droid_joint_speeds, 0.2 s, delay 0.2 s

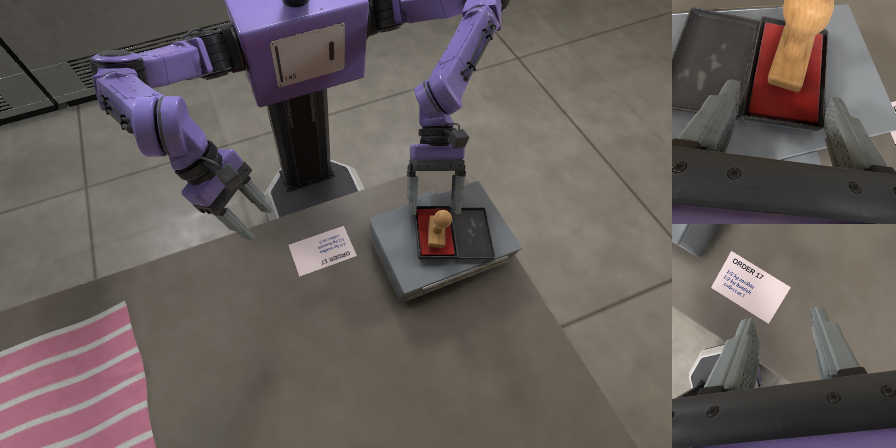R joints 130 42 73 65 91 100 -48, 627 -262 173, 38 33 -86, 66 -75 0, 48. L joints 126 30 65 87 74 52 30, 682 73 90, 73 -28 -62, -35 -94 0, 75. Torso joints 746. Camera 977 -235 768, -43 15 -89, 35 93 -2

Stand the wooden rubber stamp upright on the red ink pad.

[0.00, 0.00, 0.00, 0.00, 0.00, 0.00, 0.00, 0.49, 0.00, 0.00, 0.00, 0.00, 0.00, 0.00, 0.00, 0.08, 0.000]
